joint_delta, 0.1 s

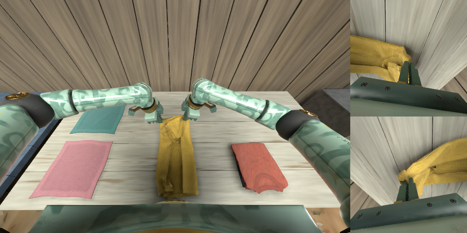R joints 68 25 -75 93 92 -92 -1, 501 -52 902, 12 26 -96, -99 0 -12, 3. L joints 80 31 -94 95 94 -74 -3, 495 78 888, 13 -24 -96, 99 1 13, 4. Torso joints 351. Base. Head 0 52. Camera 137 0 1380, 61 0 -79, 0 -100 0

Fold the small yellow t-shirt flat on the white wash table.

R505528493580483489551502 L515526495578461492557502 B500500500
